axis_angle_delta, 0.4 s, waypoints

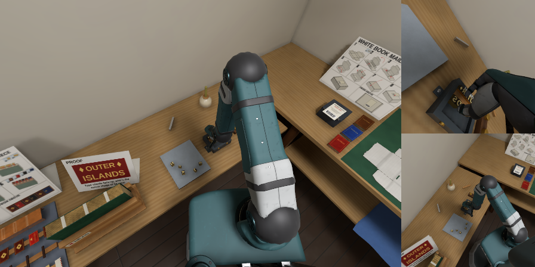R 506 82 77, 8 -25 -97, 86 51 -6, 13, tips 15 27 124, 15 67 126, 7 43 71. Base. Head -2 58. Camera 9 170 923, 53 -2 -85, -3 -100 0

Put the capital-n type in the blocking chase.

position: -2.7 8.0 0.7; rotation: 0.94 0.22 0.26 6.2; gripper: 1.3; thumb: 0.0 0.0 0.0; index: 0.0 0.0 0.0; middle: 0.0 0.0 0.3
